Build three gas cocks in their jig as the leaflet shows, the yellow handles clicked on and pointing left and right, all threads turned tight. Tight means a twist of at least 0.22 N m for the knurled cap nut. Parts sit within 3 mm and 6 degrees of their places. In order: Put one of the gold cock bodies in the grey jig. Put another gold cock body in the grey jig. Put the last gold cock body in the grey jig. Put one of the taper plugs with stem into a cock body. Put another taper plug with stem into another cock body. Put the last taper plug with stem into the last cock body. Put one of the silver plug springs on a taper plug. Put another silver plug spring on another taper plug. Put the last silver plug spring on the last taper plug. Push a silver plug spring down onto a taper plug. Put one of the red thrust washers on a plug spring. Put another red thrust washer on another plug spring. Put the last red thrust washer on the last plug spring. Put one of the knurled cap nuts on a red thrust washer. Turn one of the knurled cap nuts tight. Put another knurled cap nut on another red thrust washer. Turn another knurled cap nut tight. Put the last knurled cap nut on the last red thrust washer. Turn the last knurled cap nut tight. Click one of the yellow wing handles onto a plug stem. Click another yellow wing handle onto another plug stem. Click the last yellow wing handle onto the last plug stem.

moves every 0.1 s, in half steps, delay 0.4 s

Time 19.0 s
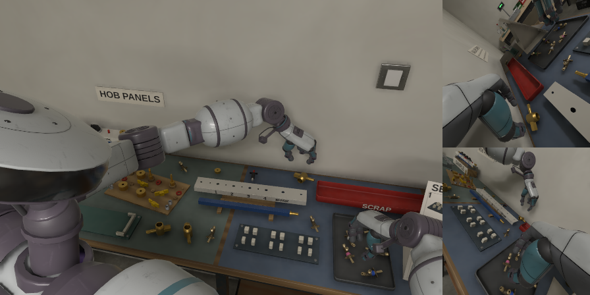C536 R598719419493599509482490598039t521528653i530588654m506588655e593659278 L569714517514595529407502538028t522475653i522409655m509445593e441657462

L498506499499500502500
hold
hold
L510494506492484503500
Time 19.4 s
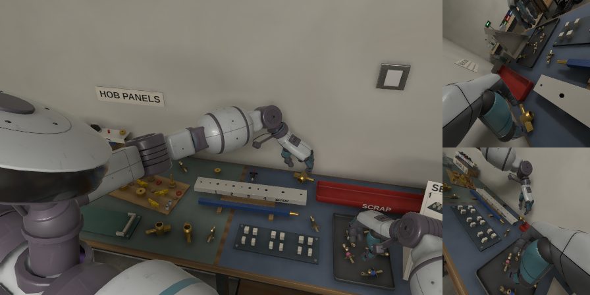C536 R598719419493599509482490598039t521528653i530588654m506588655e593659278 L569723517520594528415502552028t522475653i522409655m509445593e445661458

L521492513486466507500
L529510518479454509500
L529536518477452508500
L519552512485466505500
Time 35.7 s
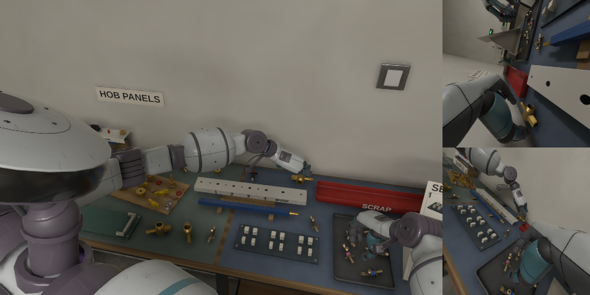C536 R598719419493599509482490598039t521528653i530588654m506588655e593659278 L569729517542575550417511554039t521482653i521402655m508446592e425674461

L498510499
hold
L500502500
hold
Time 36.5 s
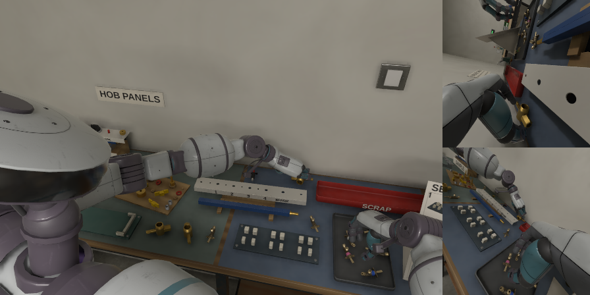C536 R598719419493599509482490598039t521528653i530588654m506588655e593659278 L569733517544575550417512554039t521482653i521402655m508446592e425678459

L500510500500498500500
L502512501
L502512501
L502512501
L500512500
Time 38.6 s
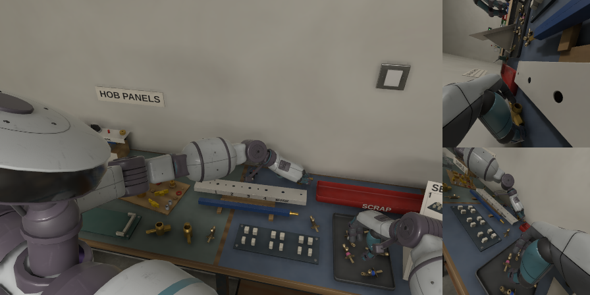C536 R598719419493599509482490598039t521528653i530588654m506588655e593659278 L569738518540575552416508554039t522482653i521402654m508446592e428679457

Lt500498500i500502500
L500500500t500495500i500505500
hold
Lt500496500i500504500
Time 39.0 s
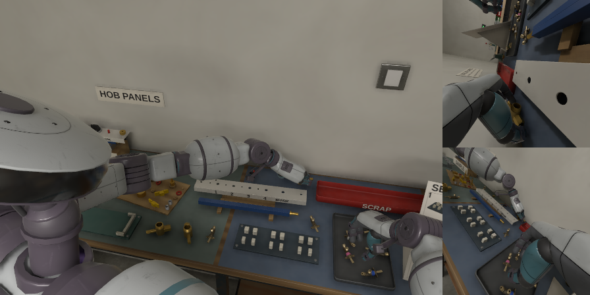C536 R598719419493599509482490598039t521528653i530588654m506588655e593659278 L569739518537575554415503553039t521483653i521402654m508446592e429677458

Lt500496500i500504500
Lt500501500
Li500504500
Lt500495500
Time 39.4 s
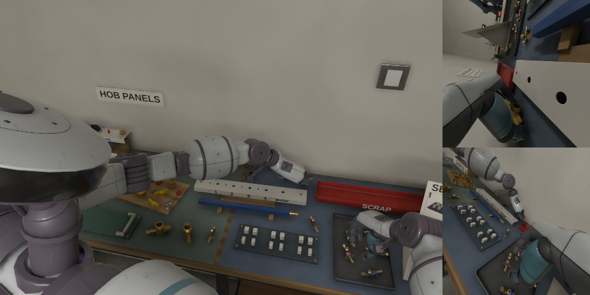C536 R598719419493599509482490598039t521528653i530588654m506588655e593659278 L569739518537575554415503553033t521479653i522406654m508446592e429677458

Lt501483498i502514498m501500497
Lt502473495i503523495m501500496
Lt502473494i504526494
Lt502471493i504528493m500500496
Lm500500496
Lt503472493m500500496
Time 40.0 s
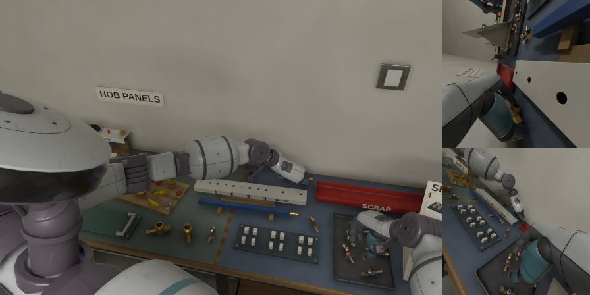C536 R598719419493599509482490598039t521528653i530588654m506588655e593659278 L569739518537575554415504553029t521477653i522409654m509446591e429677458

Lm500500496
L500498500
L500490500m500500496
L498478499
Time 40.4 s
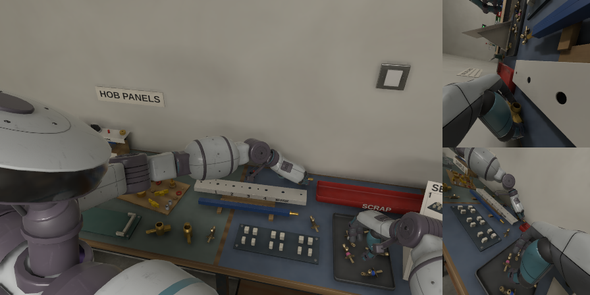C536 R598719419493599509482490598039t521528653i530588654m506588655e593659278 L569739518537575554415503553028t521476653i522410654m509446586e429677458

L494464498
L491456496m500499498
L488452493
L484454491
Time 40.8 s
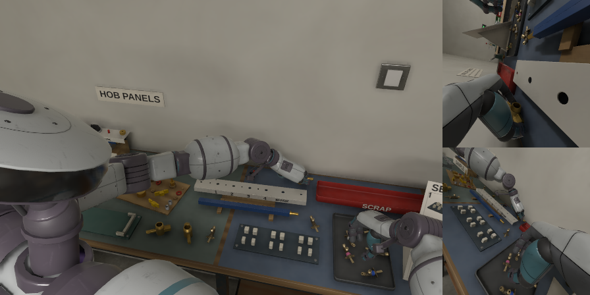C536 R598719419493599509482490598039t521528653i530588654m506588655e593659278 L569738518537575554415503553028t521476653i522410654m509446581e429677458

L483464493
L487474495e481484514
L493484497
L496490498
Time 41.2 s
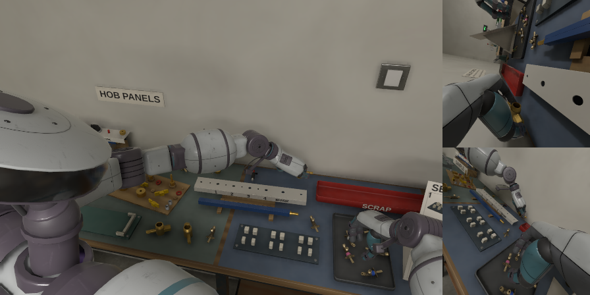C536 R598719419493599509483490598039t521528653i530588654m506588655e593659278 L567729517537575555415503553028t521476653i522410654m509445579e425674461

hold
L500498500
hold
hold
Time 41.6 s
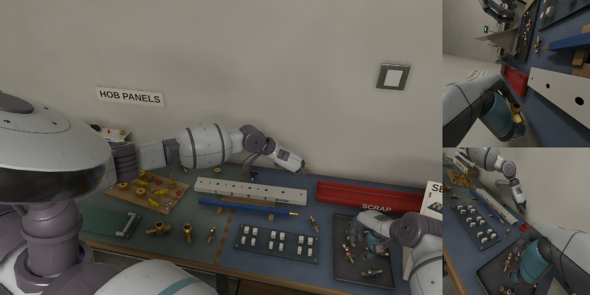C536 R598719419493599509482490598039t521528653i530588654m506588655e593659278 L565724516537575554415503553028t521476653i522410654m509445579e420671464

L493490491497498501500
L485482479495496502500
L476474464491490505500
L469474455484484507500
L467476450478478506500
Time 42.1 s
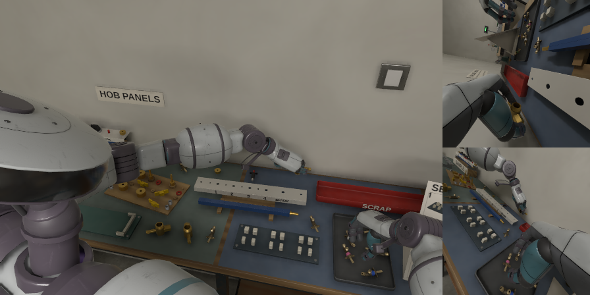C536 R598719419493599509482490598039t521528653i530588654m506588655e593659278 L565724516537576554415503553028t521476653i522410654m509445579e420671464

L466482451473472508500
L466488451468468509500
L467490454465464507500
L466496451462464504500e477510499
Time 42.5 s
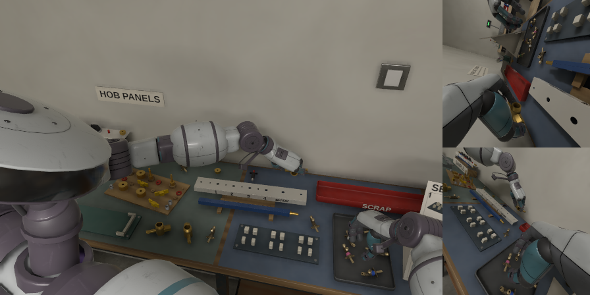C536 R598719419493599509482490598039t521528653i530588654m506588655e593659278 L559719508530581551411505545028t521476653i522410654m509445579e414669466

L465498453461462501500e473514498
L464496457460462499500e466520495
L464498455461462495500e463526491
L463500454462462493500
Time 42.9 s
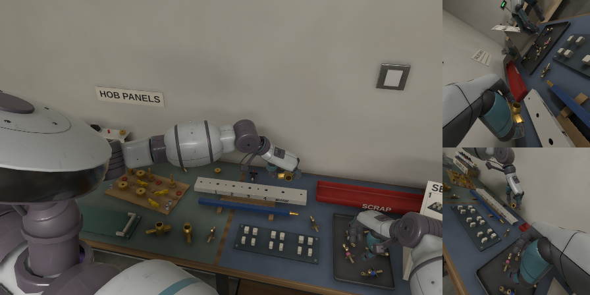C536 R598719419493599509483490598039t521528653i530588654m506588655e593659278 L552718497515592535403508521028t521476653i522410654m509445579e409670466

L461500454463464491500
L461500454462464487500
L460500455464462483500
L459500453466462482500
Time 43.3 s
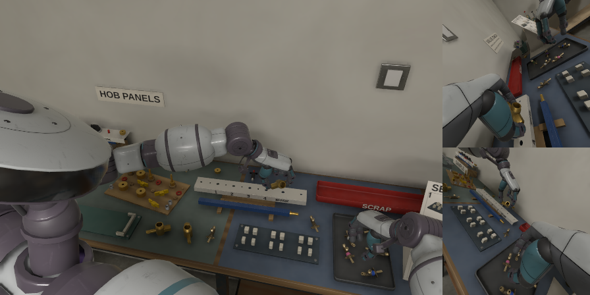C536 R598719419493599509482490598039t521528653i530588654m506588655e593659278 L544718486511599512401512491028t521476653i522410654m509445579e402674465

L457500452467464480500
L458502450469464476500
L458504450469462474500e429558447
L458504448472462473500
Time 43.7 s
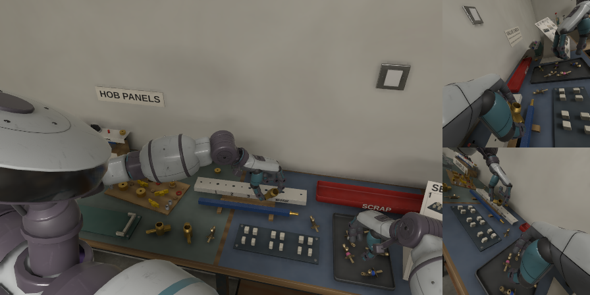C536 R598719419493599509482490598039t521528653i530588654m506588655e593659278 L536718476521597490409515461028t521476653i522410654m509445579e390683461

L456504449475464470500
L457508448478464469500e433576410
L457512446481464468500e436566409
L460520445482468469500e444566399
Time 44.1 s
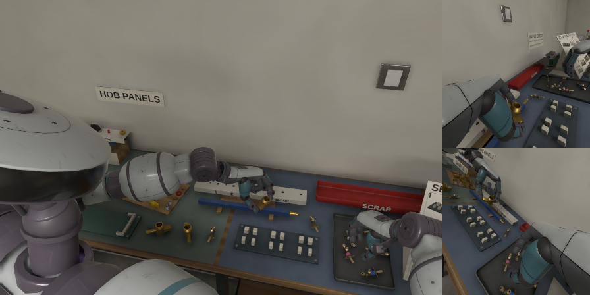C536 R598719419493599509482490598039t521528653i530588654m506588655e593659278 L528718465541588477426518435028t521476653i522410654m509445579e376694451

L462528450486472475500
L471536460492480484500e475568386
L483532473497488490500e486548412
L492528484500496496500e492524447
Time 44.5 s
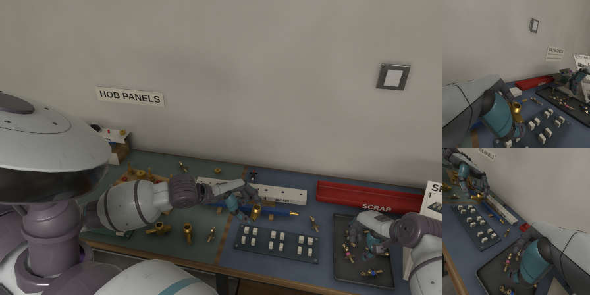C536 R598719419493599509482490598039t521528653i530588654m506588655e593659278 L520719454565573479450520416028t521476653i522410654m509445579e362709434

L496522490e494512472
L496514494e495506485
L497510497e496502494
Le498500499
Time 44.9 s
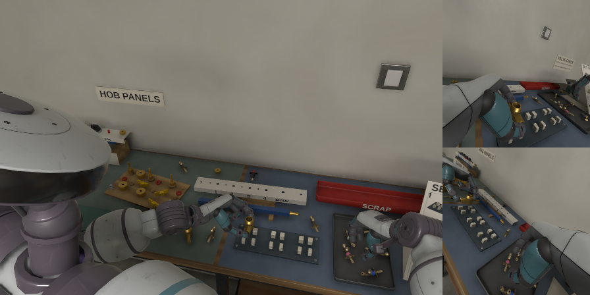C536 R598719419493599509482490598039t521528653i530588654m506588655e593659278 L515724447575564484463521409028t521476653i522410654m509445579e355721412

hold
hold
hold
hold
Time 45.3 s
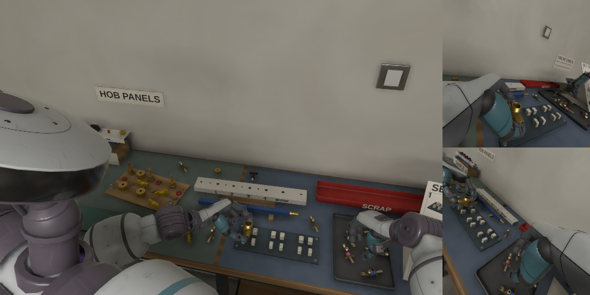C536 R598719419493599509482490598039t521528653i530588654m506588655e593659278 L515727446575564484463521409028t521476653i522410654m509445579e354723408

hold
L504506502500498500500
L508512501
L506510500
L504504500
L500500500
